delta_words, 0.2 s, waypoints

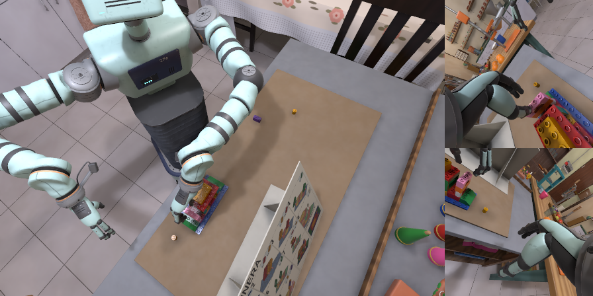R -382 669 104, 0 100 0, 51 0 -86, 76, tips 12 -5 104, 17 84 105, 3 84 105. L -149 688 133, 7 99 -10, 55 4 83, 29, tips 12 -19 104, 17 -60 105, 4 -60 105. Base. Camera 819, -5 90 44, 100 6 0

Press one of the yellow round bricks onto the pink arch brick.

R right 0 tipaway 0 open 1t500500500i500500500m500500500 L down 1 tipaway 0 open 1t500500500i500500500m500500500 B500500500
